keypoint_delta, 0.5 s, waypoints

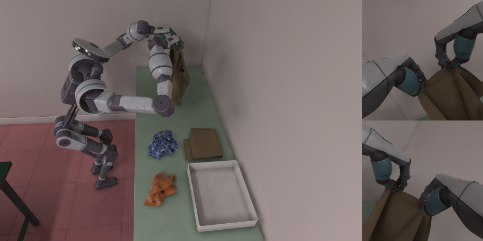R 32 828 1654, 43 79 43, 63 -60 48, 0, tips 22 52 152, 30 69 155, 5 65 153. L -13 830 1754, 60 80 5, -78 60 -17, 0, tips 23 -52 151, 29 -71 155, 6 -68 153. Base. Camera 1371, 4 69 73, 100 -6 0

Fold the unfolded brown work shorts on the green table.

R500499500t501520492i499483493m501495498 L500499500t502482493i500516494m500504498 B500500500
